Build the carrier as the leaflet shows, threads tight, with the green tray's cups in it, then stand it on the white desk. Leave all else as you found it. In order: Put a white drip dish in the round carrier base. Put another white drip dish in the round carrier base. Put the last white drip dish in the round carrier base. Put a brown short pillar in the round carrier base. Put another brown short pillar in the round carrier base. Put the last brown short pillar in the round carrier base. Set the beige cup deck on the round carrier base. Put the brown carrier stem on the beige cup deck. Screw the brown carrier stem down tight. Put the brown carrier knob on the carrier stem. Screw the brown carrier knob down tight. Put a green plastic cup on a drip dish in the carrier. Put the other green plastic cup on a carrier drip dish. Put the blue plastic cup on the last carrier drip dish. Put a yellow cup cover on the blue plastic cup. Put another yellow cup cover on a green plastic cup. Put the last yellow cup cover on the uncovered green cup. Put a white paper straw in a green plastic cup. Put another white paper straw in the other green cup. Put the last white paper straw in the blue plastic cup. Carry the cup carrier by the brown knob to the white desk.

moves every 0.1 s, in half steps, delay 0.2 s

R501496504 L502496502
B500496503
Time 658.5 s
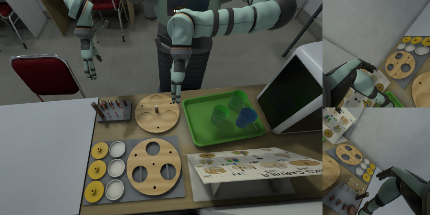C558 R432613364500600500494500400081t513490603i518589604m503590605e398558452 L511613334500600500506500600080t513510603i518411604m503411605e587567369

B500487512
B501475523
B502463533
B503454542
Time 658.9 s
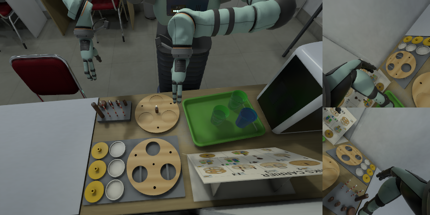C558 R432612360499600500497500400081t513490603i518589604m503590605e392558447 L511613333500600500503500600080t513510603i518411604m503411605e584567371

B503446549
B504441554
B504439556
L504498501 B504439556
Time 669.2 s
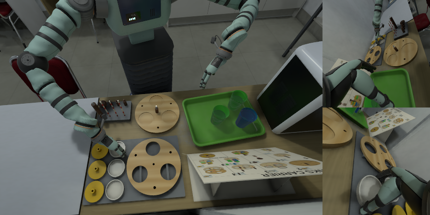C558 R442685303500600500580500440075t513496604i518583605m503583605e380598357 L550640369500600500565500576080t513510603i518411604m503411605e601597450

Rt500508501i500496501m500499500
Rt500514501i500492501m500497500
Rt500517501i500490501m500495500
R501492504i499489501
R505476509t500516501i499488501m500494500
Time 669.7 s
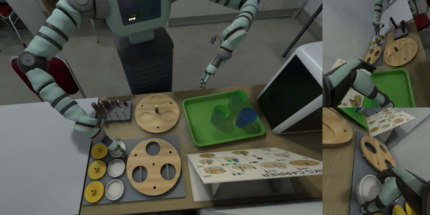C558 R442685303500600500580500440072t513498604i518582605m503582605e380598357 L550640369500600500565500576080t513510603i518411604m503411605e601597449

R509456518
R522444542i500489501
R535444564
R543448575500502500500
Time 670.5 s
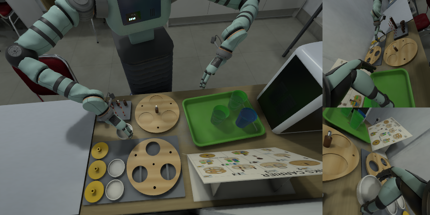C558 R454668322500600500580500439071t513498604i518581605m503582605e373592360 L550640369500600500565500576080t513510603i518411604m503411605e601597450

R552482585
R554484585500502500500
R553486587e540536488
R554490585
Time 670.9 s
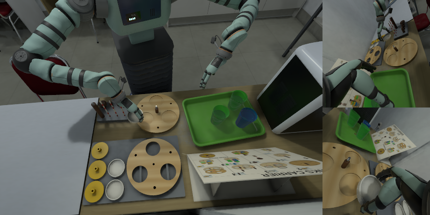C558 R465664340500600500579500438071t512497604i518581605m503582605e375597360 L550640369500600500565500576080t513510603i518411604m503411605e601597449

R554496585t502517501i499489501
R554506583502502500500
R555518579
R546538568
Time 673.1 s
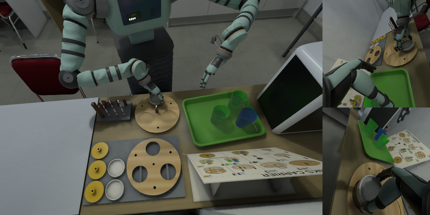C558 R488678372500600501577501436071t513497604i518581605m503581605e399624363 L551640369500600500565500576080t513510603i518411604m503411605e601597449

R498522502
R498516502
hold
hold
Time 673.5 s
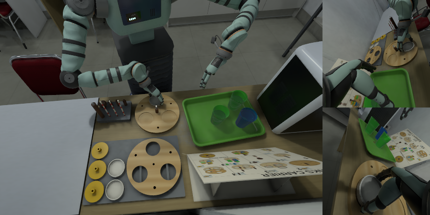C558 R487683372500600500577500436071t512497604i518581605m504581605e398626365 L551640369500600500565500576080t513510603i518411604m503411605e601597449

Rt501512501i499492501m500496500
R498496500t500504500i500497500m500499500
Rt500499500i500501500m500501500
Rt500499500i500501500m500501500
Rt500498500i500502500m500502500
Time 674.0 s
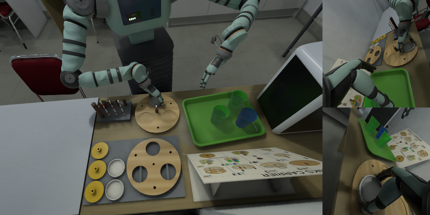C558 R487683372500600500577500436073t512496604i518582605m503582605e398627365 L551640369500600500565500576080t513510603i518411604m503411605e601597449

R498494502t500498500i500502500m500503500
R500480500t500495500i500504500m500505500
R501466492t500495499i500505499m500506500
R505468466m500504500e504470474
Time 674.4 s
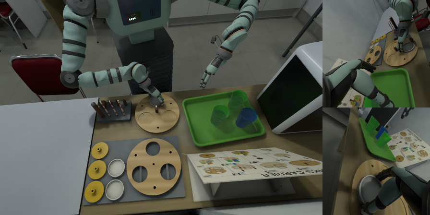C558 R487683372500600500577500436079t512494604i518585605m503585605e398626365 L551640369500600500565500576080t513510603i518411604m503411605e601597449

R505480438t501499500e503460468
R495488416500502500500i500501500e490456472
R480490406500504500500e479454477
R466490406e470452481
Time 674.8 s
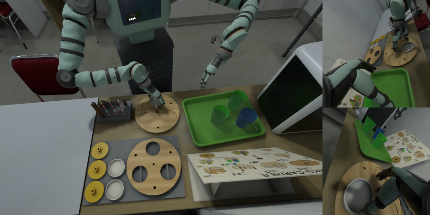C558 R488678362500600500577500436081t512489603i518589604m503590605e398619359 L551640369500600500565500576080t513510603i518411604m503411605e601597449

R455492410e466452485
R451492412500502500500
R449492411
R447494413498502500500
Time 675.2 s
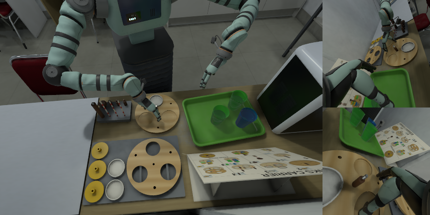C558 R480676341500600500576500435081t513490603i518590604m503590605e391608355 L551640369500600500565500576080t513510603i518411604m503411605e601597449

R446494415498504500500
R446494415
R446496415
R446498415500502500500
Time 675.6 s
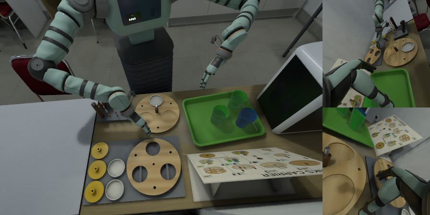C558 R469676321500600500574500433081t513490603i518590604m503590605e386600354 L551640369500600500565500576080t513510603i518411604m503411605e601597449

R446500415e515464484
R446500417500502500500
R446498415
R448500417498502500500
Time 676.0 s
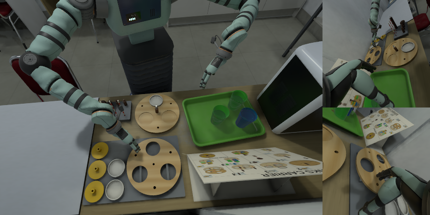C558 R457676302500600501574500433081t513490603i518590604m503590605e388592351 L551640369500600500565500576080t513510603i518411604m503411605e601597449

R453504424
R464514446498502502500
R478520470
R490514488
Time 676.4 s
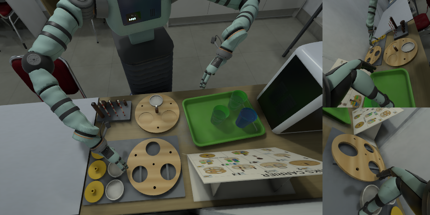C558 R446677284501600500573500431081t513490603i518590604m503590605e392598351 L551640369500600500565500576080t513510603i518411604m503411605e601597450

R498504500500500500500
hold
hold
hold
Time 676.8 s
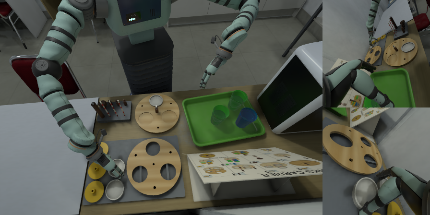C558 R444680281500600500572500431081t513490603i518590604m503590605e394601351 L550640369500600500565500576080t513510603i518411604m503411605e601597450

hold
R501496504
R501496506
hold
hold
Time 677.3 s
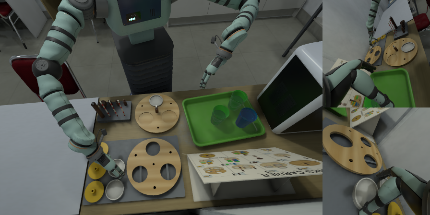C558 R444680281500600500572500431081t513490603i518590604m503590605e394601351 L550640369500600500565500576080t513510603i518411604m503411605e601597450

hold
R500494502 L500496502
Re496502497 Le501504496
Re491502495 Le505508495
R500496502e487502492 L498496502e507510495
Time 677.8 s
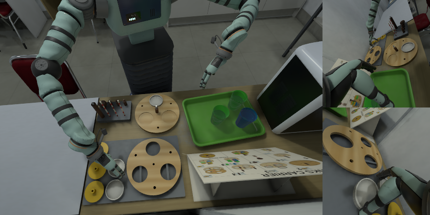C558 R444680282500600500572500431081t513490603i518590604m503590605e393600351 L551640369500600500565500576080t513510603i518411604m503411605e601597449

Re485502490 L500492500e507510493
Re483502489 Le509514493
Re481504489 Le509516491
Re481506489 Le509516491
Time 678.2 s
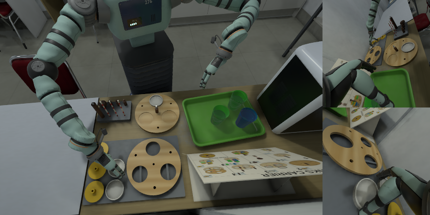C558 R444680281500600500572500431081t513490603i518590604m503590605e390600349 L550640369500600500565500576080t513510603i518411604m503411605e603599448

Re481508491 Le509514491
Re483510491 Le509514491
R499496504e487512494 L500498502e507516491
Re489512494 Le505514493
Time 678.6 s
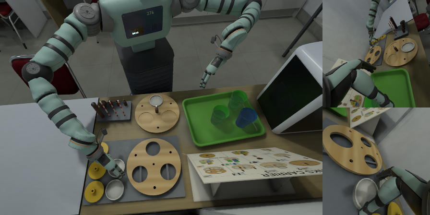C558 R444680281500600500572500431081t513490603i518590604m503590605e385602347 L551640369500600500565500576080t513510603i518411604m503411605e605602447

R500496502e493512495 Le505512493
Re497512495 L500500502
hold
hold
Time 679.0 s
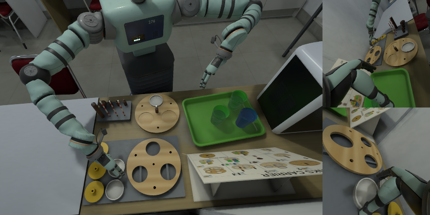C558 R444680281500600500572500431081t513490603i518590604m503590605e382603346 L551640369500600500565500576080t513510603i518411604m503411605e606605446

L497498504
hold
hold
hold
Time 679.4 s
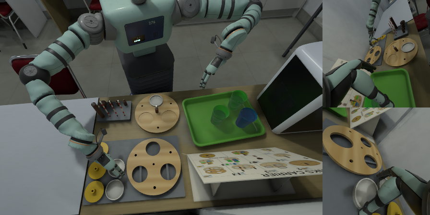C558 R444680282500600500572500431081t513490603i518590604m503590605e383603346 L550640369500600500565500576080t513510603i518411604m503411605e606604446

R500510502
R500520502
R500520502
R500518502t500502501i500497501m500497500
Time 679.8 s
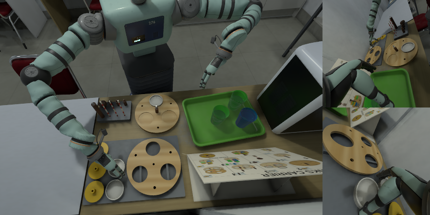C558 R444682281500600500572500431081t513490603i518590604m503590605e383605346 L550640369500600500565500576080t513510603i518411604m503411605e606605446

R499512504t500504501i500495501m500495500
Rt500505501m500495500
Rt500505501i500494500m500495500
Ri500494500m500495500
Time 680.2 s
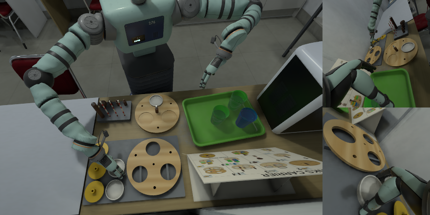C558 R444685282500600500572500431080t513493604i518585605m503585605e384607346 L550640369500600500565500576080t513510603i518411604m503411605e606605446

Rt500501500i500499500m500495500
Rt500498500i500501500m500495500
Rt500502501i500496501m500499500
Rt499508502i500492501m500498500
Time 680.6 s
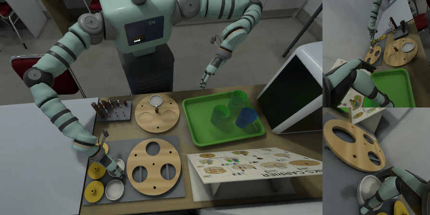C558 R444685282500600500572500431076t513493604i518583605m503581605e384607346 L550640369500600500565500576080t513510603i518411604m503411605e606605446

Rt500514503i500489501m500497500
R500494502t500514503
R501474504t500514502i499490500m500495500
R508454511
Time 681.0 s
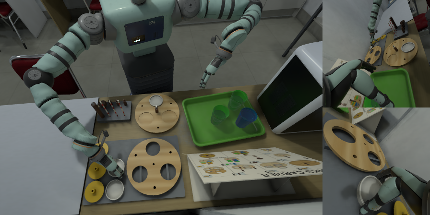C558 R444685282500600500572500431073t513494605i518580606m503580605e384607346 L550640369500600500565500576080t513510603i518411604m503411605e606605446

R528450531
R547454550
R563468562
R571484567
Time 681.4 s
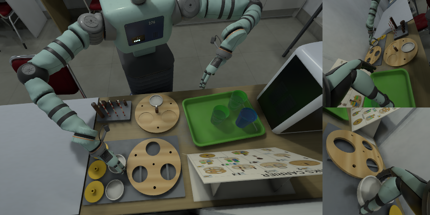C558 R450676287500600500572500431072t512495605i518579605m503580605e382600346 L550640369500600500565500576080t513510603i518411604m503411605e606605446

R574492570
R576494570
R576496570
R574494570
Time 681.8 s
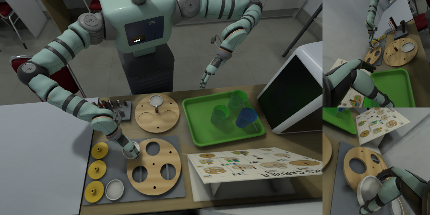C558 R464674300500600500572500431072t512495605i518579605m503580605e384600345 L550640369500600500565500576080t513510603i518411604m503411605e606605446

R574494570e550516479
R574494570e558514479
R572496572
R572494572 L500496502
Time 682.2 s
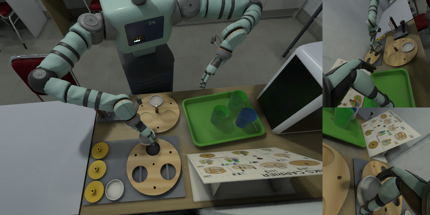C558 R483673317500600500572500431072t512495605i518579605m503580605e396604340 L550640369500600500565500576080t513510603i518411604m503411605e607605446

R569494575
R563496580
R552502583
R539510579
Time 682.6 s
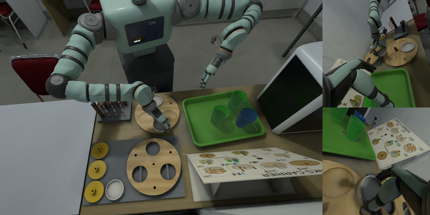C558 R497673331500600500572500431072t512495605i518579605m503580605e407608337 L551640369500600500565500576080t513510603i518411604m503411605e607605446

R522522556t501513502i499489501e542524502
R510528530
R502518512
hold
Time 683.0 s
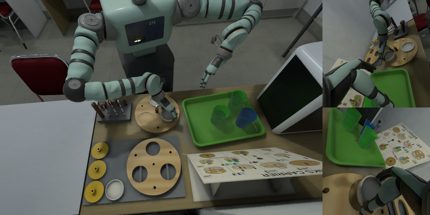C558 R505677346500600500572500431072t513495605i518579605m503580605e420614337 L551640369500600500565500576080t513510603i518411604m503411605e607605446

hold
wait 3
R496498499
hold
hold
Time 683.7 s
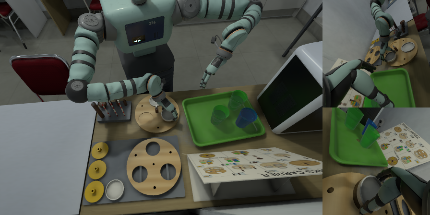C558 R505678346500600500572500431072t513495605i518579605m503580605e420615337 L551640369500600500565500576080t513510603i518411604m503411605e607605446

hold
R500508502
R502520502
R502524502
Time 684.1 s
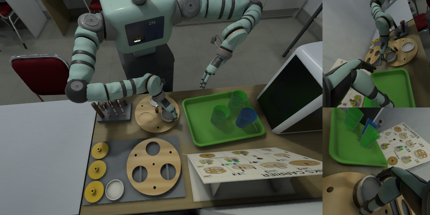C558 R505679346500600500572500431072t513495605i518579605m503580605e420616337 L551640369500600500565500576080t513510603i518411604m503411605e607605446

R498522502
R498512502
hold
hold
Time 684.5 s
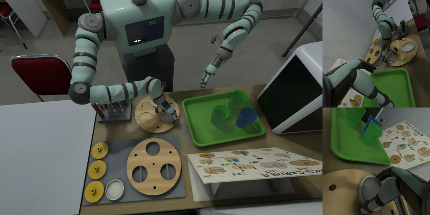C558 R506684346500600500572500431072t513495605i518579605m503580605e420619338 L551640369500600500565500576080t513510603i518411604m503411605e607605446

hold
R498500502t500506501i500495500m500498500
R498498502t500501500i500501500m500500501
Rt500499500m500501500
Rt500499500i500502500m500502500
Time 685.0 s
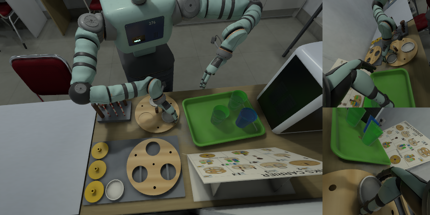C558 R506684346500600499572499431073t513494604i518579605m503580605e420619338 L551640369500600500565500576080t513510603i518411604m503411605e607605446

Rt500499500i500502500m500503500
R498496500t500499499i500503500m500504500
R496480497t500498499i500506499m500511500
R496464489500504500500i500506499
